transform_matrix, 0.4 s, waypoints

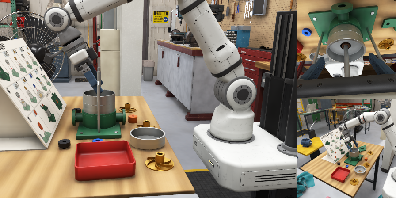R 535 6 139, -50 0 -86, 0 -100 0, 108. Camera 516 869 319, -16 -96 -25, -99 15 3
matrix: 0.864 0.001 -0.504 0.535 -0.002 -1.000 -0.004 0.006 -0.504 0.004 -0.864 0.139; gripper: 0.108

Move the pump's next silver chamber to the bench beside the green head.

matrix: 0.866 0.001 -0.501 0.535 -0.001 -1.000 -0.004 0.007 -0.501 0.004 -0.866 0.112
